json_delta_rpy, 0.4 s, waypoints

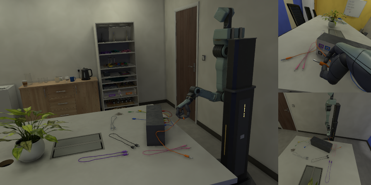R 19 455 915, -39 18 -90, 42 91 0, 0, tips 22 42 129, 25 69 131, 8 54 76, -14 52 67. Base. Camera -1240 1452 1574, 87 -42 -26, -45 -89 -5

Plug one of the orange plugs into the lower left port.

{"arm": {"position": {"x": 26.4, "y": -3.7, "z": -15.9}, "rotation": {"roll": 0.0, "pitch": 0.2, "yaw": -17.1}, "thumb": {"thumb_x": 1.0, "thumb_y": 6.1, "thumb_z": -2.9}, "index": {"index_x": 1.1, "index_y": -7.4, "index_z": -4.5}, "middle": {"middle_x": 0.0, "middle_y": 0.1, "middle_z": 0.5}, "ring": {"ring_x": 0.0, "ring_y": -0.2, "ring_z": 0.6}}}
